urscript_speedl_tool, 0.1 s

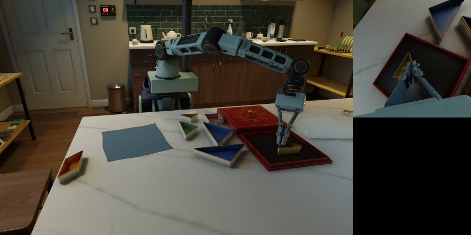R 392 428 774, -26 84 -48, -82 6 57, 2. Base. Camera 477, 0 40 92, 100 0 0

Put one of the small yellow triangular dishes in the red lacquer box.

speedl(in_tool([0.000, 0.000, 0.000, 0.00, 0.00, 0.00]), a=5)
rq_move(232)
set_base([0.000, 0.000, 0.00])
